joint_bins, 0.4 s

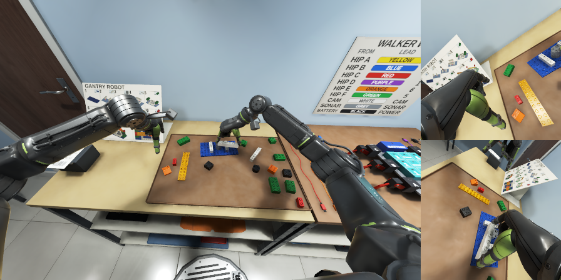R joints 64 34 -53 76 88 -77 -40, 560 -142 93, -2 0 -100, 30 95 0, 66, tips 15 -11 123, 15 95 127, 6 45 63, -10 42 56, -22 42 51. L joints 82 41 -75 108 54 -85 62, 534 140 166, 0 0 -100, -100 3 0, 71, tips 15 13 123, 15 -103 125, 6 -44 74, -10 -40 66, -21 -39 59. Torso joints 393. Base. Camera 106 -10 547, 72 -9 -68, -12 -99 0

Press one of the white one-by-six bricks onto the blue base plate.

126 104 117 93 139 125 72 135 128 128 128 128 128 128 128 128 128 128 128 128 128 128 128 128 128 128 128 128 128 128 187 128 128 128 128 128 128 128 128 128 128 128 128 128 128 128 129 128 128 128
